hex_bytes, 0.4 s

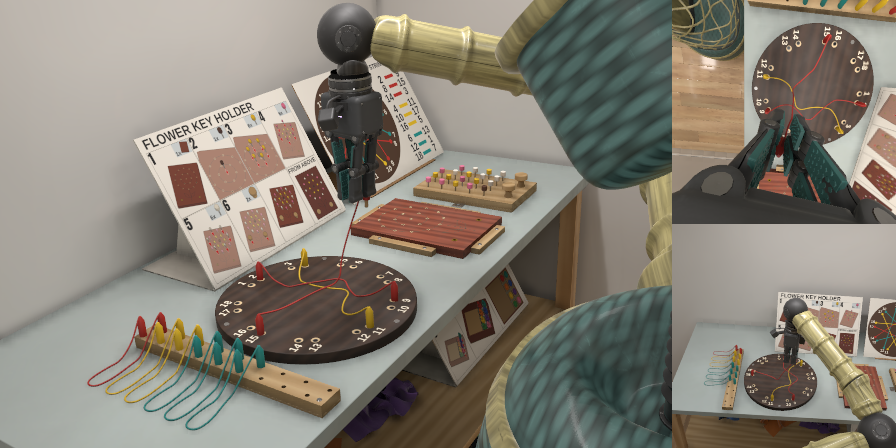R 6 400 1096, 0 100 -1, -70 1 71, 11. Camera 618, -3 39 92, 100 6 0

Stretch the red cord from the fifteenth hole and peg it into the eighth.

5BF88FBCE800800800FFF
